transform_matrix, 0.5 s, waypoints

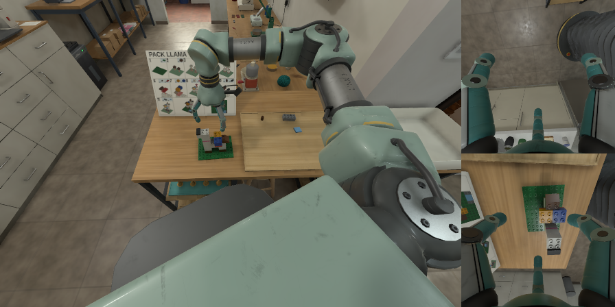R 516 -175 1006, -1 0 -100, -59 80 0, 108, tips 0 -64 146, 52 30 146, -53 30 146. L 291 449 1166, 0 0 -100, 0 -100 0, 142, tips 0 82 147, 71 -41 147, -71 -41 147. Base. Head -27 56. Camera 88 -30 1430, 50 -25 -83, -45 -89 0
right matrix: -0.804 -0.594 -0.005 0.516 -0.594 0.804 0.001 -0.175 0.004 0.004 -1.000 1.006; gripper: 0.108; thumb: 0.000 -0.064 0.146; index: 0.052 0.030 0.146; middle: -0.053 0.030 0.146
left matrix: 1.000 0.001 -0.001 0.291 0.001 -1.000 -0.003 0.449 -0.001 0.003 -1.000 1.166; gripper: 0.142; thumb: 0.000 0.082 0.147; index: 0.071 -0.041 0.147; middle: -0.071 -0.041 0.147
base: 0.000 0.000 0.000
head: -0.468 0.978

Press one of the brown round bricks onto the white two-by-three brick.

right matrix: -0.850 -0.527 0.000 0.540 -0.527 0.850 0.000 -0.343 0.000 0.000 -1.000 0.949; gripper: 0.071; thumb: 0.000 -0.050 0.146; index: 0.033 0.019 0.147; middle: -0.033 0.019 0.146
left matrix: 1.000 0.001 -0.001 0.291 0.001 -1.000 -0.001 0.449 -0.001 0.001 -1.000 1.166
